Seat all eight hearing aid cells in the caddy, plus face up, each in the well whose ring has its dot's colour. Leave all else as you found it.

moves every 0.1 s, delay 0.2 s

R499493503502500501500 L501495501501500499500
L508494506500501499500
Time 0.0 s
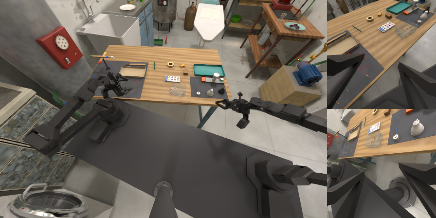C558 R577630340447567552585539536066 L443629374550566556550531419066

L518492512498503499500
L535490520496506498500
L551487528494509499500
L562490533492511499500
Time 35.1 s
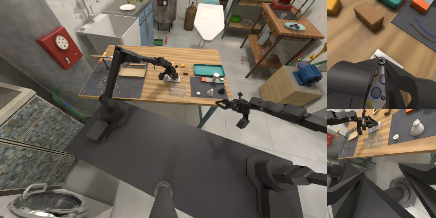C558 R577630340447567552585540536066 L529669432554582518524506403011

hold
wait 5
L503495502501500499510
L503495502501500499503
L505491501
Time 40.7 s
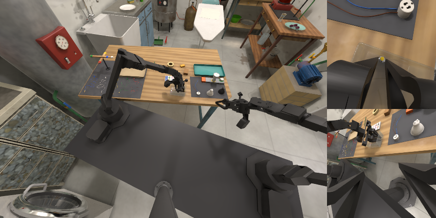C558 R577630340447567552585539536066 L539672397542591502485509402014

L501498501500500500496
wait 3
L498476503501500498500
L493454505502499497500
L484435507503499496500
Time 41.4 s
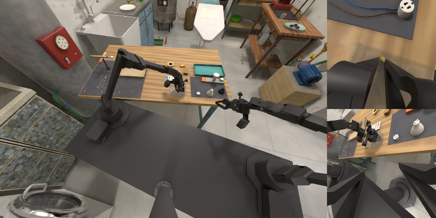C558 R577630340447567552585539536066 L539672397542591502485509402011

L477422511503498494500
L472434522501493492500
L469454534499487489500
L467473545498481487500
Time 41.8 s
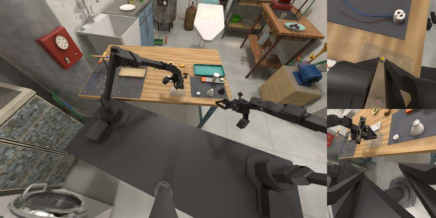C558 R577630340447567552585539536066 L534659398542591503486510402011

L465487552499477486500
L465502552499477488500
L466515550499478491500
L469519546500480493500
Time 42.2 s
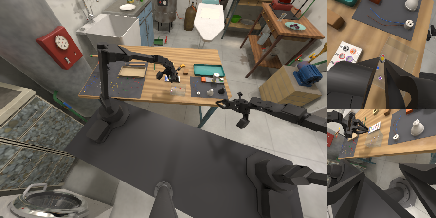C558 R577630340447567552585539536066 L523655410550586509505507400011

L473523541500483495500
L480520532501488496500
L487516522501492497500
L493511513
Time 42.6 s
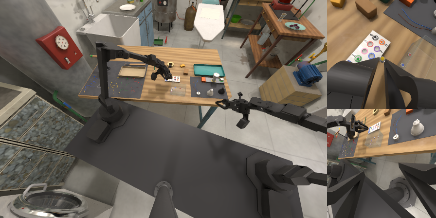C558 R577630340447567552585539536066 L513662423553583519525506403011

L497507508
hold
hold
hold
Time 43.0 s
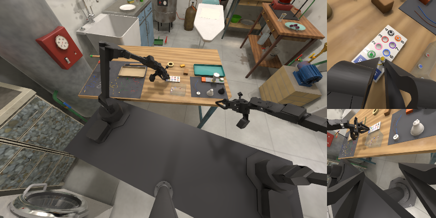C558 R577630340447567552585539536066 L511666427553582521530505405011

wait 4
L501496504
L502496503502499500500
L503498503
L503498502
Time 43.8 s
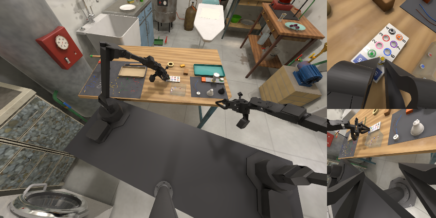C558 R577630340447567552585539536066 L510668427553582521530505405011

L503501500501500500500
L502502499500500500500
hold
hold
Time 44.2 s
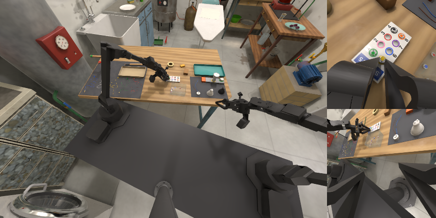C558 R577630340447567552585539536066 L510669427552583522531506405011

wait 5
L502499499500501500510
L502499499500501500503
hold
hold
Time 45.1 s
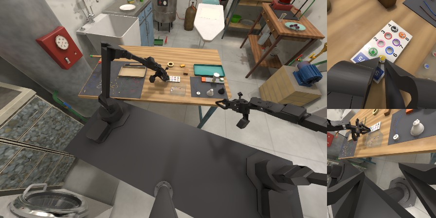C558 R577630340447567552585539536066 L510669427552583522531506405021

hold
hold
L505482503503500497506
L507466505505500495500
L508455503506503496500
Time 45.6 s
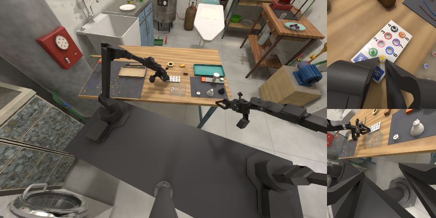C558 R577630340447567552585539536066 L510669427552583522531506405015

L508447500507507499500
L508447494510519504500
L509450489514533509500
L509464487517546513500
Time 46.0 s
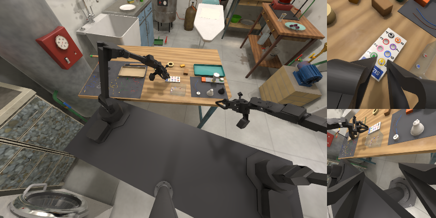C558 R577630340447567552585539536066 L510662427552583522528508404020

L508480486518554515500
L507488487518557515500
L508492488517558514500
L508492488516558514500
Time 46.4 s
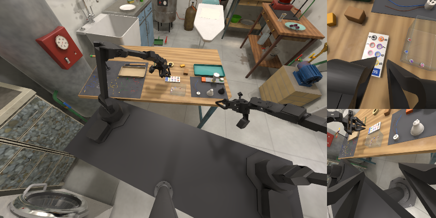C558 R577630340447567552585539536066 L511656421545589509469525408020

L509489489515559513500
L510488488514559512500
L510488488513559511500
L510489488512559511500
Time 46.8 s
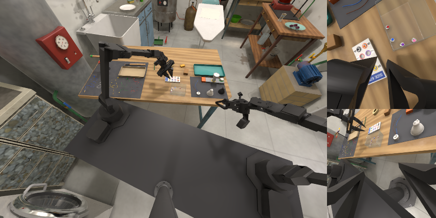C558 R577630340447567552585539536066 L512656417532595497417526451020

L511489488511559511500
L511489487510558511500
L511488486508558511500
L510488485507557511500
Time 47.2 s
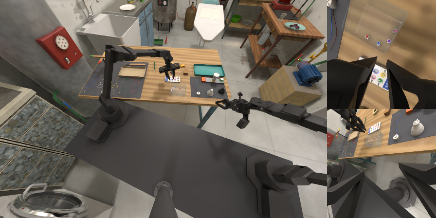C558 R577630340447567552585539536066 L514655413514599492402516516020

L510488486505557511500
L510489485503556512500
L510489485502555513500
L510490484500554513500
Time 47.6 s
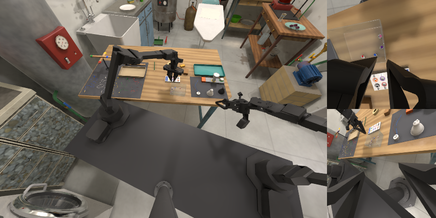C558 R577630340447567552585539536066 L516654408495600493430502572020

L510490482499553514500
L511494478498550515500
L511499474499547515500
L507509476499537512500
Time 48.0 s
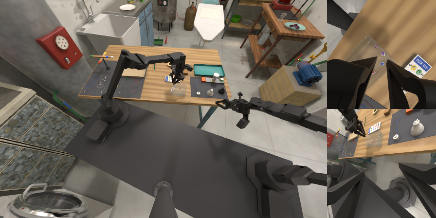C558 R577630340447567552585539536066 L517654402476597498483497598020

L502518482499525509500
L496522493
L490523502
L491517505
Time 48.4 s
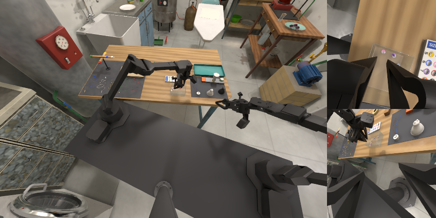C558 R577630340447567552585539536066 L518660395464593506516500599020

L493510505
L496504504
hold
L500497502
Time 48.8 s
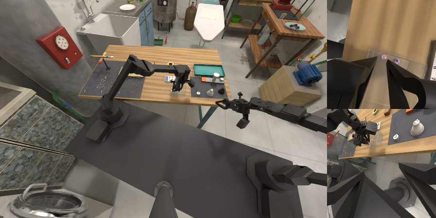C558 R577630340447567552585539536066 L516666396464593507517500598020

hold
hold
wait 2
L500498503500499499500
L499500503
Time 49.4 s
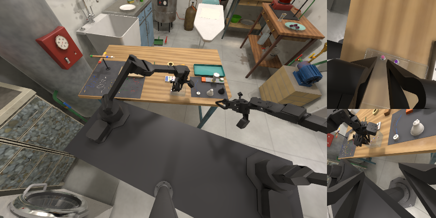C558 R577630340447567552585539536066 L515666396464593507517500598020

L498502504
L498502504500498499500
L499503504
L499504503500499499500
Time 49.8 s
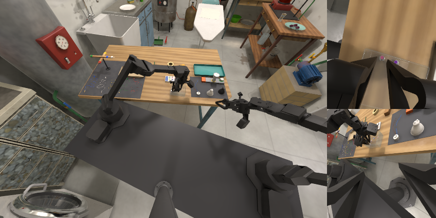C558 R577630340447567552585539536066 L515667396464593506517500599020

L499506502
L499506500500500500500
L499504500500501501500
hold
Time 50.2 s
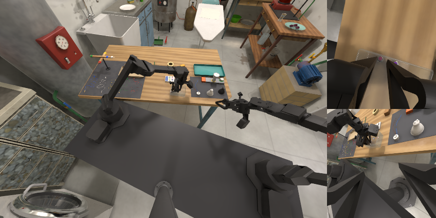C558 R577630340447567552585539536066 L514670396464593506517500599020

L500500500500500500494
hold
L500500500500500500494
hold
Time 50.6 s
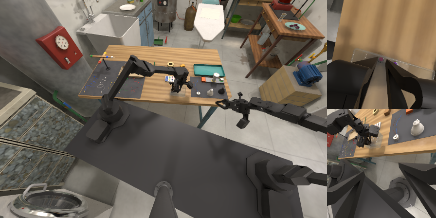C558 R577630340447567552585539536066 L514671397463593506517500599014

L500500500500500500496
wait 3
L508476501501501497500
L515454502502501496500
L521439502
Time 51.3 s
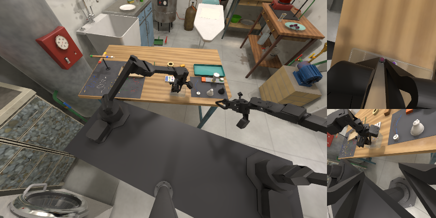C558 R577630340447567552585539536066 L514671397463593506517500599011

L525432502502502495500
L521436510502512492500
L515444519503525489500
L510456528504538488500
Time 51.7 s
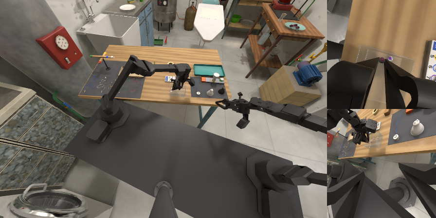C558 R577630340447567552585539536066 L518660397462592506518501598011

L506465534506545488500
L502476536508550492500
L501481536510552494500
L501482535511553497500
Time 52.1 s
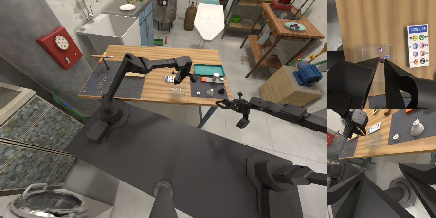C558 R577630340447567552585539536066 L521651404476595520556497582011

L502484534512553499500
L502489536513552500500
L501496539514550502500
L500507540513548504500
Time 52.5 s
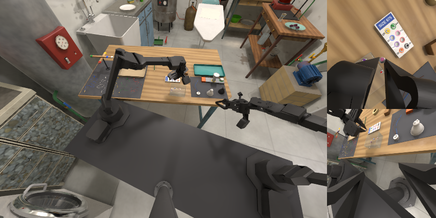C558 R577630340447567552585539536066 L520651412491593535590493543011

L499516540513546506500
L499515537513543506500
L499515533512538505500
L498515525509528504500
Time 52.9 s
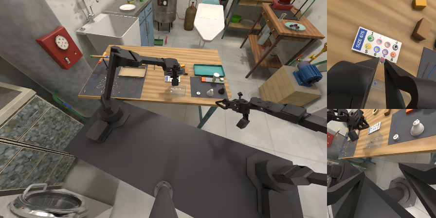C558 R577630340447567552585539536066 L520657424510588547598499481011

L498513519506518502500
L498511512504509500500
L498508508
L498503505
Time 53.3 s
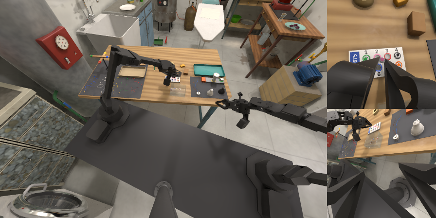C558 R577630340447567552585539536066 L519663432520584550588507453011

L499499504501500498500
hold
hold
hold
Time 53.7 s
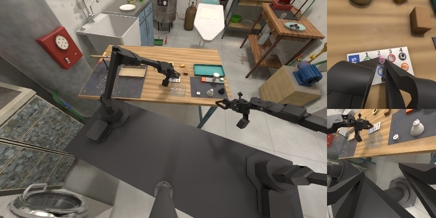C558 R577630340447567552585539536066 L518666433521584550587507451011

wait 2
L500496504
L500497505
hold
L500497505500500499500
L500499503
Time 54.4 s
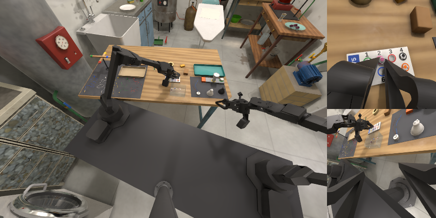C558 R577630340447567552585539536066 L518667433522584550587507451011

L501500502500501500500
L502499502
hold
hold
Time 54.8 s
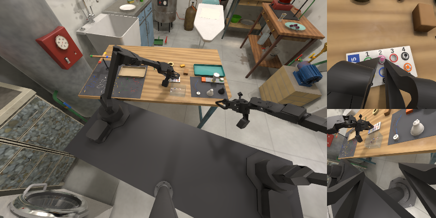C558 R577630340447567552585539536066 L518668433521584549587507451011

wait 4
L501498502500500500510
L501498502500500500503
L502494503501500499500
L502487507502499498500
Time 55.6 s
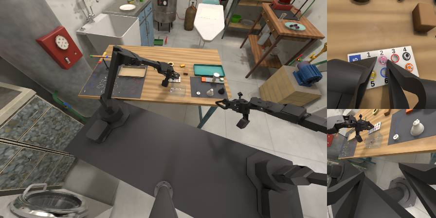C558 R577630340447567552585539536066 L518668433521584549587507450017

L502483508502499497500
L502483509
L503483508502499497506
L504483507
L505483507503500497500
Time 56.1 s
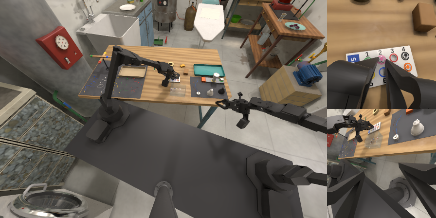C558 R577630340447567552585539536066 L518668433521585549587507450014

L505483506
hold
L505483506
hold
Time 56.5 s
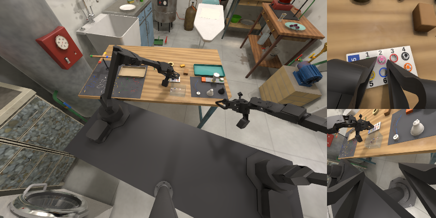C558 R577630340447567552585539536066 L518668433521584549586507450020

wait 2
L508473506503500495500
L510462506504501494500
L512449503504501495500
L513440497503500496500
L516440484501496496500
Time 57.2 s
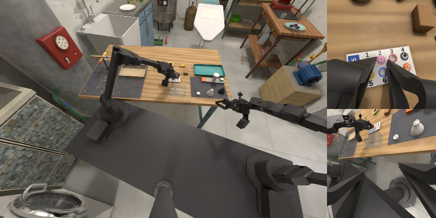C558 R577630340447567552585539536066 L518666433522584549586507450020

L521446469499493496500
L526462457497490496500
L528477449496489498500
L527483447496487499500
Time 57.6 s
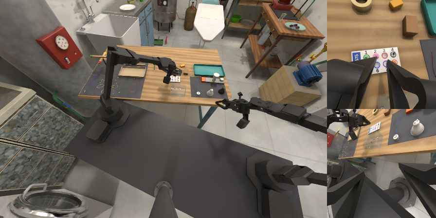C558 R577630340447567552585539536066 L521655426518586548590506456020

L526484447496487499500
L526490448497488499500
L525497453498491499500
L521507471500494498500
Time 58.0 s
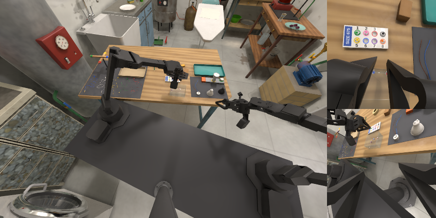C558 R577630340447567552585539536066 L528654409510588545595505469020

L515515490500496498500
L510517506
L507515513
L507509513
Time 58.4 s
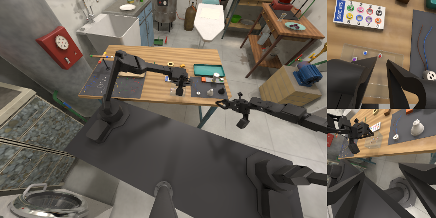C558 R577630340447567552585539536066 L532660401507589544597505474020

L506503512
L506498509
hold
hold
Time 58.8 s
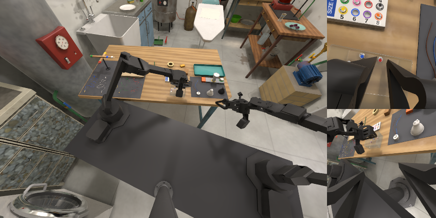C558 R577630340447567552585539536066 L532665404506590544597506475020

L506490505
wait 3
L504496501
L502503499501500498500
L501506500
L499508502501500499500
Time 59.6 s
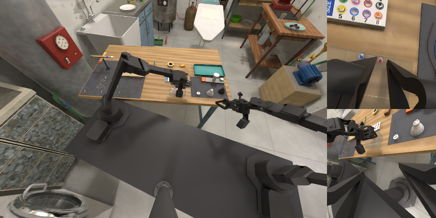C558 R577630340447567552585539536066 L533666404507589544597505475020

L500507502500500499500
L501507501500500500500
L501504501
hold
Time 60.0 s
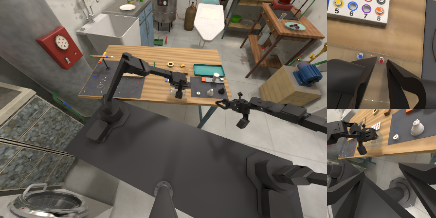C558 R577630340447567552585539536066 L532670404507589544597505475020

L501500501500500500494
hold
L501500501500500500495
hold
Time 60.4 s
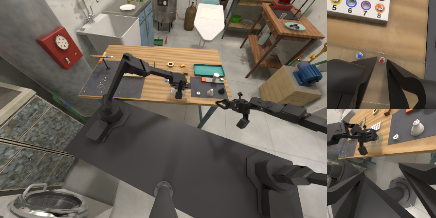C558 R577630340447567552585539536066 L532670404507589544597505475015

L501500501500500500496
hold
hold
hold
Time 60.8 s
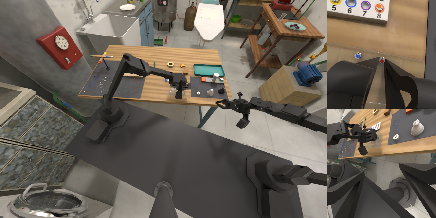C558 R577630340447567552585539536066 L532670404507589544597505475011

L502477496501501498500
L503455491502501497500
L502435483502501496500
L503421479
L500432495504506493500
L496453518506511493500
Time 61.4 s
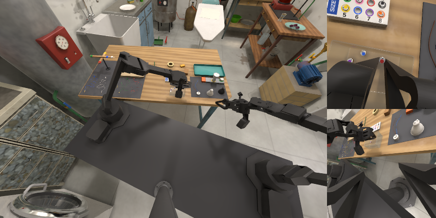C558 R577630340447567552585539536066 L531660400507589545597505475011

L492479542508515494500
L489498559509517496500
L488508565509517496500
L491511565509516496500
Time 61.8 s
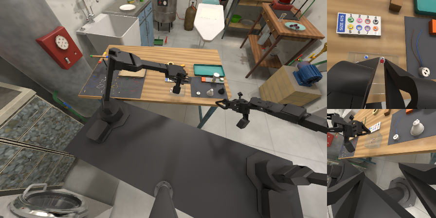C558 R577630340447567552585539536066 L530653405515587547593504463011

L495514559509514496500
L498513552508512496500
L498513538506509497500
L497514526
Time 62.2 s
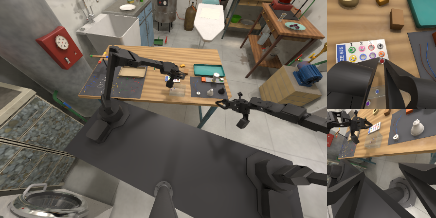C558 R577630340447567552585539536066 L526659426527581552585506447011

L497511515502503498500
L498508509
L499503505
L500499504
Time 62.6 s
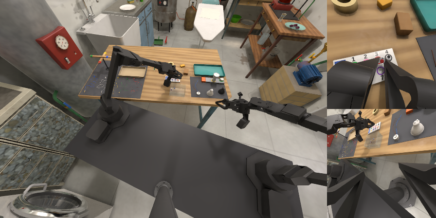C558 R577630340447567552585539536066 L525665432530580552582506443011

hold
hold
hold
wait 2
L500495505
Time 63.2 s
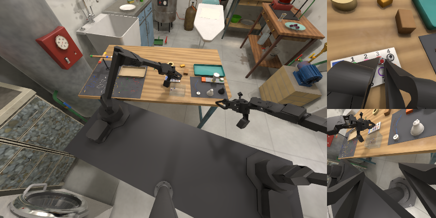C558 R577630340447567552585539536066 L525666432530580552582506443011

L500496506
L500497506500500499500
L500498506
L501499504500500499500
L503499502500500499500
